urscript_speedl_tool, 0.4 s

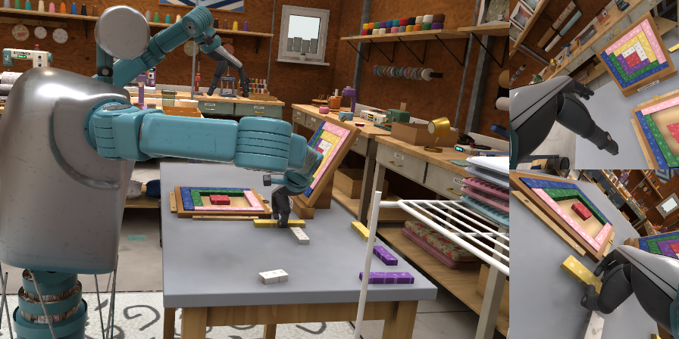R 96 406 1139, 0 100 0, -20 0 98, 11, tips 17 27 106, 18 65 108, 7 43 71. L -71 99 1413, 0 100 0, -88 0 -48, 96, tips 15 12 123, 21 -106 124, 4 -106 125. Base. Camera 411, 2 23 97, 100 -8 0

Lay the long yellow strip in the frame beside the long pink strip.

speedl(in_tool([0.012, 0.011, -0.062, 0.00, 0.00, 0.00]), a=5) # right
rq_move(255) # right
set_thumb([0.000, 0.007, -0.003]) # right
set_index([0.002, -0.006, -0.002]) # right
set_middle([0.000, 0.000, -0.007]) # right
speedl(in_tool([0.000, 0.000, 0.000, 0.00, 0.00, 0.00]), a=5) # left
rq_move(0) # left
set_thumb([0.000, 0.000, 0.000]) # left
set_index([0.000, 0.000, 0.000]) # left
set_middle([0.000, 0.000, 0.000]) # left
set_base([0.000, 0.000, 0.000])
